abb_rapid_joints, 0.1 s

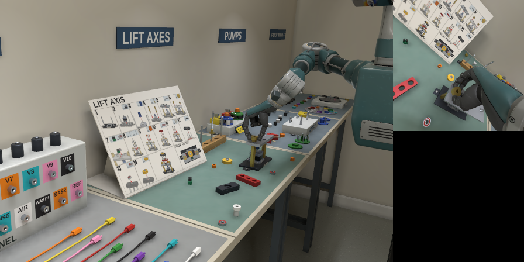R joints 103 38 -107 134 -126 82 -78, 434 -35 119, -1 0 -100, 100 1 -1, 18, tips 13 30 124, 25 62 125, 6 63 125, -10 40 59, -21 40 54. Torso joints 696. Base. Camera -11 1234 504, 45 -85 -27, -87 -48 5
MoveAbsJ [102.6,38.2,-107.4,134.4,-126.5,81.6,-78.5], vmax, fine, tool0;
g_MoveTo 17.6;
Set_thumb [13.2,29.7,124.0];
Set_index [24.6,61.9,125.4];
Set_middle [6.0,62.8,124.6];
Set_ring [-9.7,40.0,59.5];
Set_little [-21.0,39.6,54.2];
Set_torso [695.7];
Set_base [0.0,0.0,0.0];

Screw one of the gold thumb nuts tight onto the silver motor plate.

MoveAbsJ [101.5,33.0,-105.9,132.6,-123.3,91.5,-65.5], vmax, fine, tool0;
g_MoveTo 3.1;
Set_thumb [16.7,43.3,120.3];
Set_index [22.9,53.6,122.8];
Set_middle [5.6,57.8,122.4];
Set_ring [-9.8,40.6,58.3];
Set_little [-20.7,39.8,53.5];
Set_base [0.0,-0.1,0.0];
